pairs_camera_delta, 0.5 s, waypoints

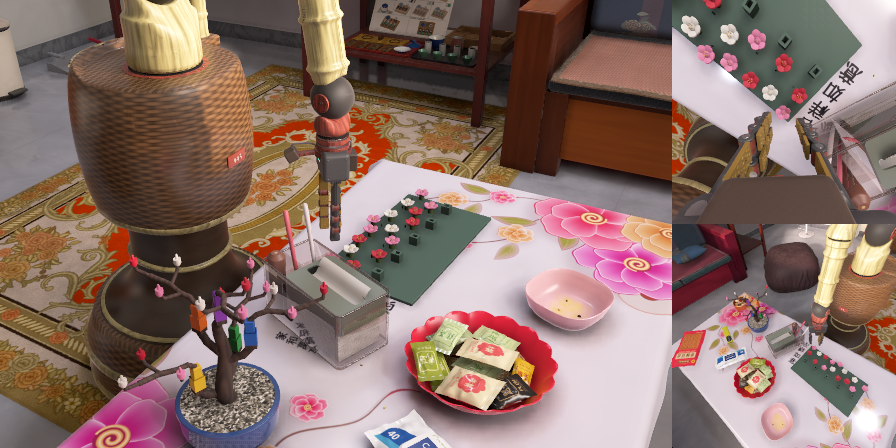R -7 2 1453, 0 86 52, 18 51 -84, 39. Base. Camera 855, -1 -86 -51

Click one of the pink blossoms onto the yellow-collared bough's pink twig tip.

position x=-1 y=+60 z=+37 rotation rx=-0.2 ry=-2.6 rz=-1.9 | base forward=+0 left=+0 turn_left=+0.0
